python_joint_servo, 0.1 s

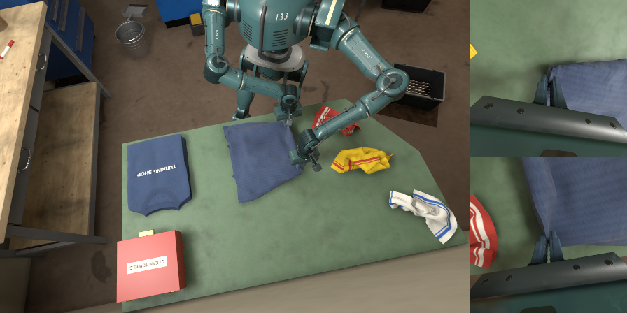R joints 83 -19 -113 86 -99 64 76, 280 180 841, 3 9 -100, 54 -84 -6, 6. L joints 89 54 -118 100 75 -60 -95, 466 296 841, 13 5 -99, 54 -84 2, 7. Torso joints 426. Base. Camera 876 244 1843, -33 -21 -92, -38 92 -8
right.servo_j([1.450, -0.329, -1.973, 1.494, -1.728, 1.124, 1.325])
right.gripper.move(0.006)
left.servo_j([1.555, 0.937, -2.051, 1.744, 1.317, -1.047, -1.660])
left.gripper.move(0.007)
torso.move(0.426)
base.move(0.000, 0.000, 0.000)

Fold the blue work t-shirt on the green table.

right.servo_j([1.457, -0.327, -1.973, 1.498, -1.723, 1.122, 1.329])
left.servo_j([1.560, 0.937, -2.050, 1.744, 1.322, -1.055, -1.664])
torso.move(0.424)
